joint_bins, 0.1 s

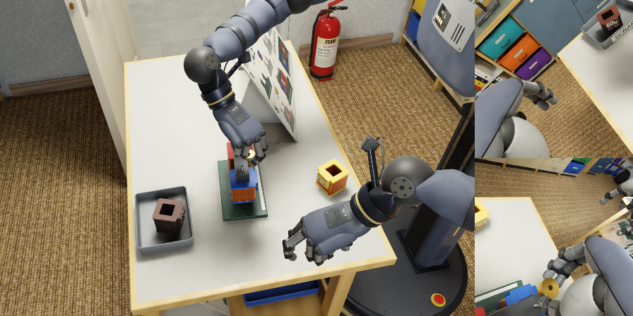R joints 75 1 -79 45 109 -84 -87, 552 66 187, 0 0 -100, -61 79 0, 18, tips 15 30 124, 24 63 125, 6 62 125, -10 43 56, -22 42 51. L joints 46 79 -60 124 49 -57 50, 473 327 202, 0 0 -100, -100 7 0, 81, tips 15 1 124, 24 -94 125, 6 -95 126, -10 -40 66, -21 -39 60. Torso joints 805. Base. Camera 664 689 888, -9 -66 -75, -99 17 -3

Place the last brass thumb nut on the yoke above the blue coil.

127 121 128 112 127 125 115 8 128 128 128 128 128 128 128 128 128 128 128 128 128 128 128 128 128 128 128 128 128 128 214 128 128 128 128 128 128 128 128 128 128 128 128 128 128 128 128 128 128 128
